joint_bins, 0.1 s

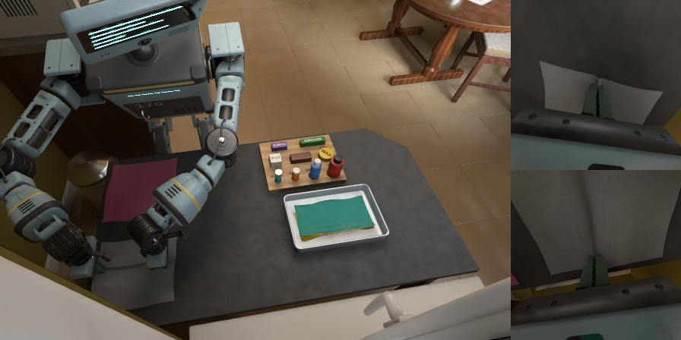R joints 109 35 -84 77 -102 84 -48, 611 -238 14, 1 -1 -100, 100 -1 1, 3. L joints 111 -6 -87 46 76 -84 -39, 615 -33 14, 1 1 -100, 100 -1 1, 3. Torso joints 296. Base. Camera 966 204 925, -58 8 -81, 16 99 -1

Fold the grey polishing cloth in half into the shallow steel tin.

128 128 128 128 128 128 128 8 128 128 128 128 128 128 128 7 128 128 128 128
